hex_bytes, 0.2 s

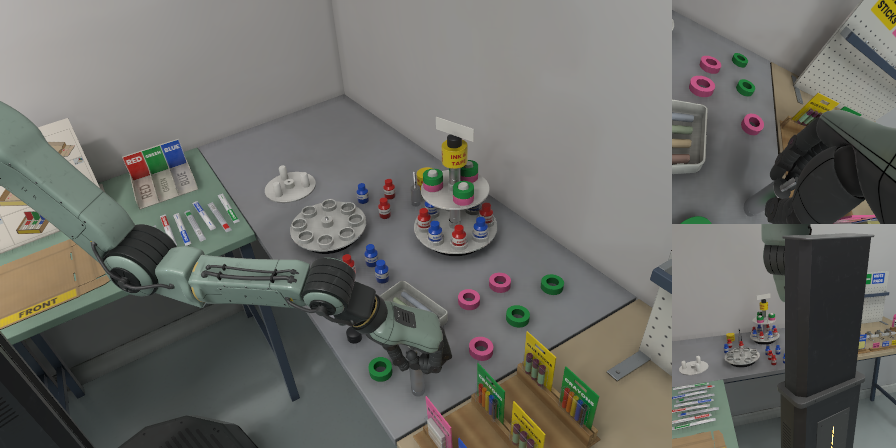R 30 803 594, 0 100 0, 100 0 0, 19, tips 20 34 149, 31 72 150, 8 73 150, -13 48 79. Base. Camera 893, -9 62 78, 99 14 0

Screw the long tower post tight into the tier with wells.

800800800800800800F738088117F77F680D7F880080D7F6800800800800800800
